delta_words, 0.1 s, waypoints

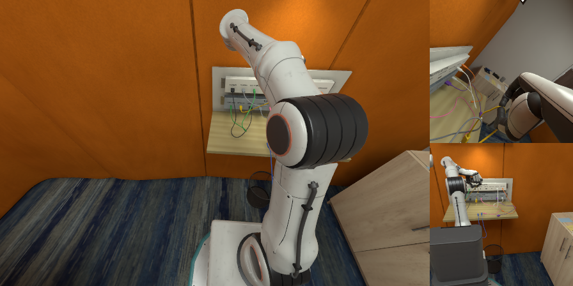R 279 286 508, 35 92 -19, 91 -38 -19, 0, tips 25 57 154, 26 77 157, 9 64 89, -14 61 80, -32 60 72. Base. Camera 1418, 0 74 67, 100 0 0

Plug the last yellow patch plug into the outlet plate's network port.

R left 1 up 3 away 2 tipnear 1 ccw 1 tipright 1t500508496i501493496m500500500r500500500l501500500 B500500500
